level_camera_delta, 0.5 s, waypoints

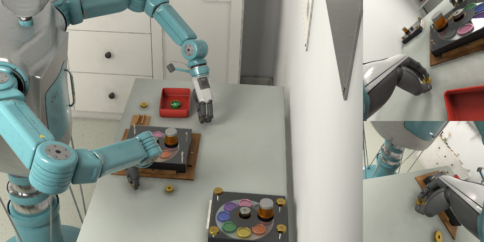R -144 1126 1326, -1 100 0, -28 0 96, 17, tips 15 30 124, 23 61 125, 7 62 125. L 60 1120 1645, 0 100 1, -36 -1 93, 17, tips 15 -31 124, 24 -63 125, 6 -62 124. Base. Camera 1150, 0 57 82, 100 1 0

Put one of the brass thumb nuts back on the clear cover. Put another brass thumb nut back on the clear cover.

R495469514500429500485t500507498i499497499m500496498 L460443410500501500485t501492498i499505498m500503499 B500500500
